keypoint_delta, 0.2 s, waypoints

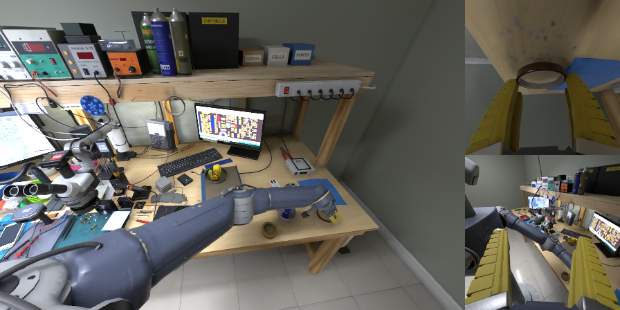R 327 100 143, -92 13 36, 38 14 92, 110. L 470 700 482, 56 79 25, -38 -2 93, 80. Camera 740, 0 59 80, 100 0 0

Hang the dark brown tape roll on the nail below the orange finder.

R500500500 L479453503498502493483510507
